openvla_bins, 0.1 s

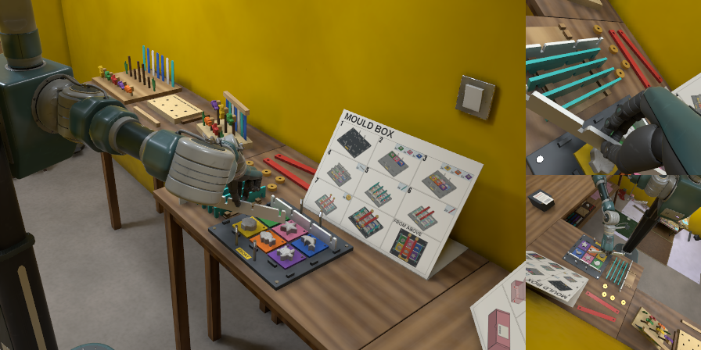R -61 67 1369, -1 86 51, 40 -46 79, 1, tips 15 38 124, 24 54 126, 7 54 125, -10 42 56, -22 42 51. Base. Camera 833, 2 -87 -50

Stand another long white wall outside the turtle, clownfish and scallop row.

136 138 113 129 149 140 0 128 128 128 128 128 128 128 128 128 128 128 128 128 128 128 128 128 128
